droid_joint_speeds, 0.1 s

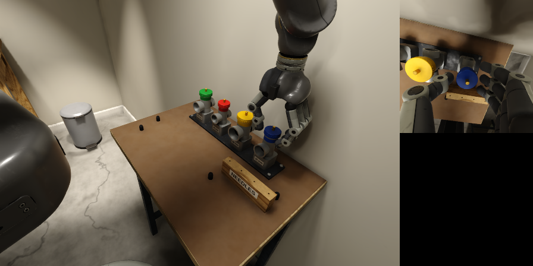R joints 0 47 -26 100 19 44 45, 601 -193 135, 4 -3 -100, -14 -99 2, 56, tips 0 -40 176, 30 36 178, 0 40 178, -30 36 178. Torso joints 886. Camera 118 -279 458, 65 45 -61, 58 -81 3

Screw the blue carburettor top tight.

[0.51, -0.13, 0.63, -0.01, -0.58, -0.10, -1.80, 0.64, 0.000, 0.000, 0.000, 0.000, 0.000, 0.000, 0.000, 0.000, 0.000, 0.000, 0.000, 0.000, 0.000]
